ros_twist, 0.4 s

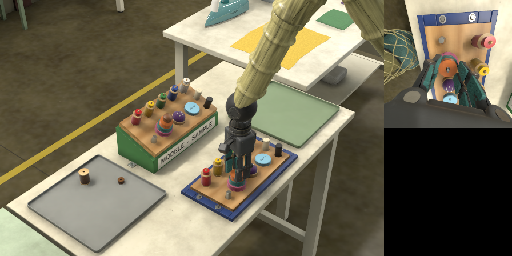R 593 -280 84, 0 0 -100, 62 -79 0, 39. Base. Camera 578 1019 1204, 9 -80 -60, -99 -11 0

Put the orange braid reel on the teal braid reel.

twist: {linear: {x: 0.001, y: -0.001, z: 0.000}, angular: {x: 0.00, y: 0.00, z: 0.00}}
gripper: {position: 0.049}
cmd_vel: {linear: {x: 0.000, y: 0.000}, angular: {z: 0.000}}
